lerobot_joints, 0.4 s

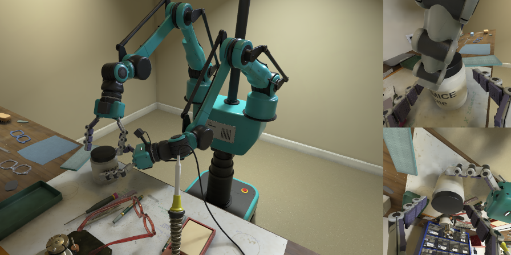R joints -1 39 119 11 61 158, 762 -126 103, 47 17 -86, -34 94 0, 98. L joints -10 60 144 68 47 105, 767 -125 48, 56 -78 -27, -81 -58 0, 116. Torso joints 164. Camera 1184 438 547, -77 -44 -47, -51 86 4
{"right_j1.pos": -0.9, "right_j2.pos": 38.7, "right_j3.pos": 119.1, "right_j4.pos": 10.7, "right_j5.pos": 61.3, "right_j6.pos": 158.3, "right_grip.pos": 84, "left_j1.pos": -9.9, "left_j2.pos": 60.3, "left_j3.pos": 144.1, "left_j4.pos": 68.2, "left_j5.pos": 46.5, "left_j6.pos": 105.3, "left_grip.pos": 100, "t1.pos": 163.6}

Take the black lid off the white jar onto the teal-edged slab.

{"right_j1.pos": -0.9, "right_j2.pos": 38.9, "right_j3.pos": 119.1, "right_j4.pos": 10.7, "right_j5.pos": 61.5, "right_j6.pos": 158.3, "right_grip.pos": 50, "left_j1.pos": -10.0, "left_j2.pos": 60.4, "left_j3.pos": 144.0, "left_j4.pos": 68.1, "left_j5.pos": 46.5, "left_j6.pos": 105.4, "left_grip.pos": 66, "t1.pos": 163.6}
